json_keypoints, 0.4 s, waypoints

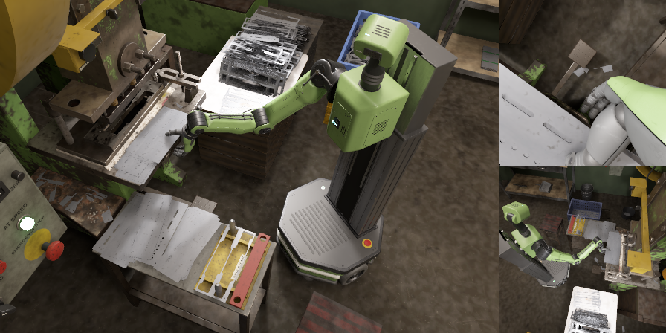R 600 -427 743, 59 -69 -41, -26 32 -91, 65, tips 15 10 123, 21 90 125, 4 90 125, -12 91 121. Base. Camera 848 658 1978, -30 -53 -79, -88 48 1
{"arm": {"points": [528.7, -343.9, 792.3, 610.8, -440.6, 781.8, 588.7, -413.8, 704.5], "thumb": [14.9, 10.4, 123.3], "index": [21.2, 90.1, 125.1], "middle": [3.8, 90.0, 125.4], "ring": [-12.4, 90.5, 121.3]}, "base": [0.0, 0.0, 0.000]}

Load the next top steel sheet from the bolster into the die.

{"arm": {"points": [527.3, -341.1, 812.3, 607.6, -436.9, 796.7, 586.7, -412.6, 727.3], "thumb": [14.7, 14.5, 123.8], "index": [21.3, 90.3, 125.0], "middle": [3.9, 89.2, 125.2]}, "base": [0.3, 0.0, 0.000]}
